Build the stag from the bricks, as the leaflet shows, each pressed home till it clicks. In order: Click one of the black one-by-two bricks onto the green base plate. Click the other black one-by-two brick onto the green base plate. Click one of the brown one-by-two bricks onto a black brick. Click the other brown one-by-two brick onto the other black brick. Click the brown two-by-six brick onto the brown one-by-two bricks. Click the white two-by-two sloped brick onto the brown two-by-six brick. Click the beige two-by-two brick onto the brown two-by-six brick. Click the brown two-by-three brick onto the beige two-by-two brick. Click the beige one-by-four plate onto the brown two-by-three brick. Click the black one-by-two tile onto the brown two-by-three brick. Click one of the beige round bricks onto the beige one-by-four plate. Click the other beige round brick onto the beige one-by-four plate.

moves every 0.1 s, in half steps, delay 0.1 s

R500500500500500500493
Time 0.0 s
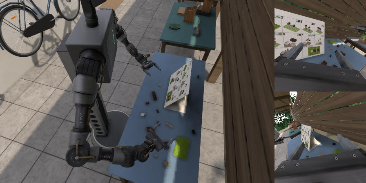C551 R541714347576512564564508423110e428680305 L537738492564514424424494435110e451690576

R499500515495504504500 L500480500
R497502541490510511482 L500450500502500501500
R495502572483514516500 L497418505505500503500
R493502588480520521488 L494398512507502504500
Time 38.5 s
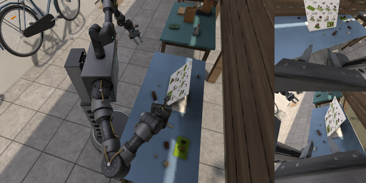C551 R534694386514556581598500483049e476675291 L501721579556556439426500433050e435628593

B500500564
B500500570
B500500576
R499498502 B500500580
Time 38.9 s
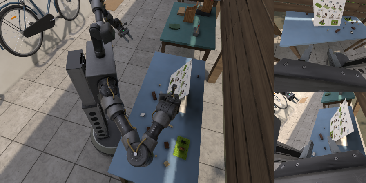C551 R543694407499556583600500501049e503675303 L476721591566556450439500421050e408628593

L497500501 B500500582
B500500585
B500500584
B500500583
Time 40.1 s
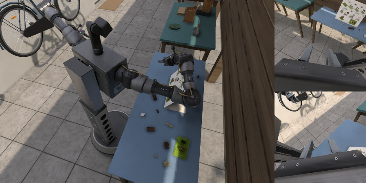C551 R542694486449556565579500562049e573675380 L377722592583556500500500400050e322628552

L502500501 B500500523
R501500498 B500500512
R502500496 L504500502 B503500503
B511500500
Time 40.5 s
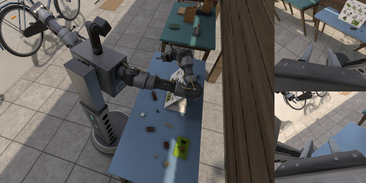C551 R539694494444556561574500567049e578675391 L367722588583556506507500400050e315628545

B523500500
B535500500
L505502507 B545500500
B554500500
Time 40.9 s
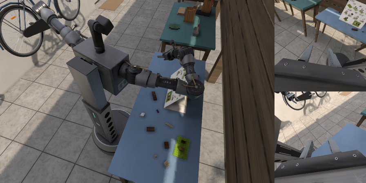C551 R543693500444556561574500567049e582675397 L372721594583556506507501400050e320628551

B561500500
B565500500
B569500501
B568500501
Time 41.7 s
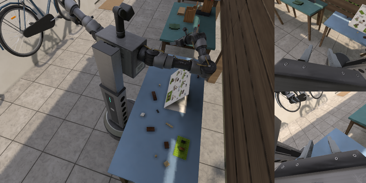C551 R576694546444556561574500568049e616675444 L404722639583556506507500400050e353628597

B533500500
B522500500
hold
B502500496
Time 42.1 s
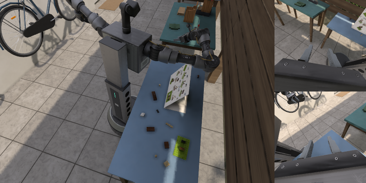C551 R583694556444556561574501568049e622675452 L411722649583556506508500400050e358628605

B499500491
B499500483
B499500477
R504502502500502500500 B500500469
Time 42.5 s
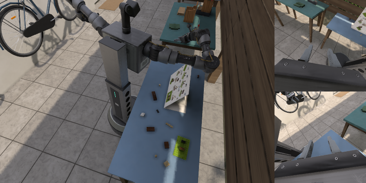C551 R584694552445556562575500566049e621675449 L414721650583556505505500400050e361628607

L503500499 B500500463
B500500457
R499500497 L501500498 B500500452
R501500498 B500500447
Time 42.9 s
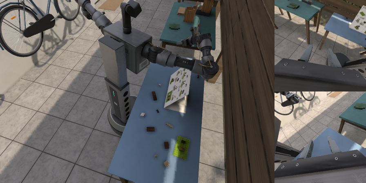C551 R589694539454556569583500556049e611675428 L432721656583556495493500400050e376628621

B500500441
L502500501 B500500435
B500500431
L501498498 B500500427
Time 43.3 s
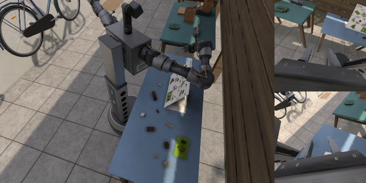C551 R593694517467556576592500540049e594675403 L459722660580556480476500403050e399628637

B500500424
B500500420
R499500497 B500500417
R499500497 L501500498 B500500416
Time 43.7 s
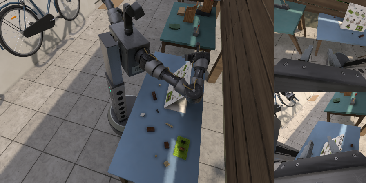C551 R592694489484556581598500519049e567675377 L493722658574556463455500411050e430628649

B500500414
B500500413
B500500411
B500500411
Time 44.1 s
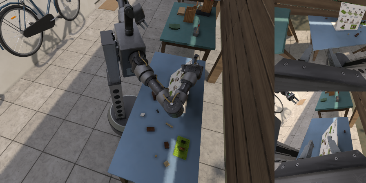C551 R585694463502556583600500497049e541675361 L526722649564556447436500423050e458628654

B500500410
L500498500 B500500412
B500500415
B500500417
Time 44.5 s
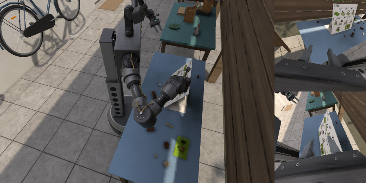C551 R570694434524556579596500471049e501675347 L561722630548556433419500442050e496628652

B500500417
B500500421
B500500425
R500500500 B500500429
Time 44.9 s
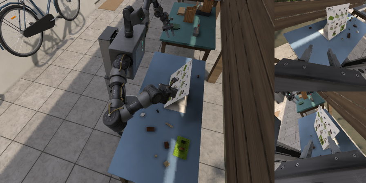C551 R548694410544556570585500447049e454675345 L590721601529556422406500465050e537628638

B500500433
L499500502 B500500438
B500500443
B500500449
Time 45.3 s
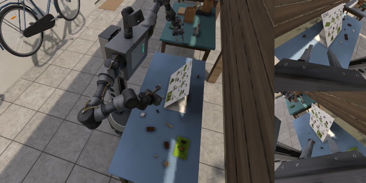C551 R530694398555556562575500434049e431675349 L604721579515556419402500481050e555628627

R502500501 L499500502 B500500454
B500500461
B500500466
B500500473
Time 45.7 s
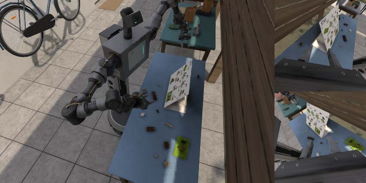C551 R514694390564556553564500423049e407675357 L614722559503556417400500496050e573628612

L499500502 B500500480
B500500487
R502500501 B500500494
L499500502
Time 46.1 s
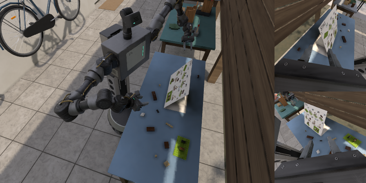C551 R508694388566556550560500420049e401675359 L616722551499556417400500501050e577628608

hold
hold
hold
L502530496500504500500
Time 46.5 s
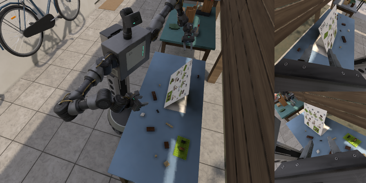C551 R508694388566556549560500420049e401675359 L616722551499556417400500502050e577628607

L505564496502510501496
L506600492502514501500
L509616491503516499497
L509624491503518499500
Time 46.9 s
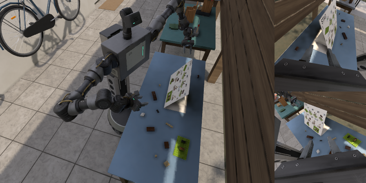C551 R508694388566556550560500420049e401675359 L617735550493556418400500508045e583636608

L509622491503518499500
L513620488503518499500
L520616483503516499497
L535588480504512497500
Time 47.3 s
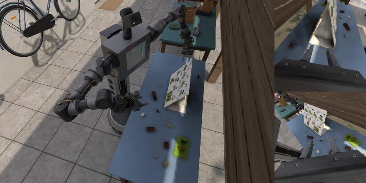C551 R507694388566556550560500420049e401675359 L620761547482557420402500522042e592664610

L545560478
L549538478504502497500
L548532477e491616500
L551524474502502501500e506610474
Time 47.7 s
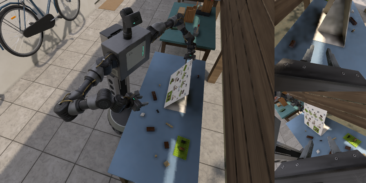C551 R508694388566556550560500420049e401675359 L627770544480558421403501525042e591680612

L553520471e525590452
L556518466
L556518466
R498500499 L558516465
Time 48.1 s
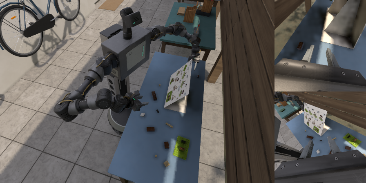C551 R508694388566556550560500420049e401675359 L639775538479558421403500525042e596700601

L560518466
L565516466
L564516467e554496398
L555510476e540492417
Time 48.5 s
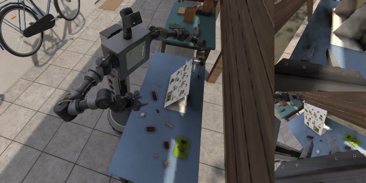C551 R508694388566556549560500420049e401675359 L649778532479558421403500526042e605703587

L533506488e522496453
hold
hold
hold
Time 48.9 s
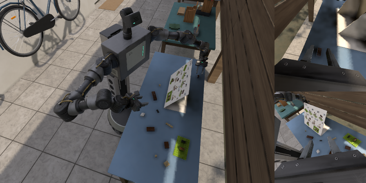C551 R507694388566556550560500420049e401675359 L655778529479559422403500526042e610702576

L497520489500500500496
L493538478500500500488e497524489
L492546480e495528488
L497540492e496522491
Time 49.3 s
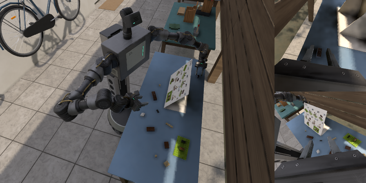C551 R508694388566556550560500420049e401675359 L654783527479559422403500526035e610704574

L500524500e498512495
Le498506499
hold
L500500500500500500478
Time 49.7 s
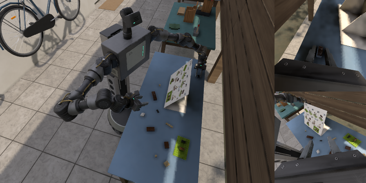C551 R508694388566556550560500420049e401675359 L654787526479559422403500526030e609707573

hold
hold
hold
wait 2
L502472501e497474532
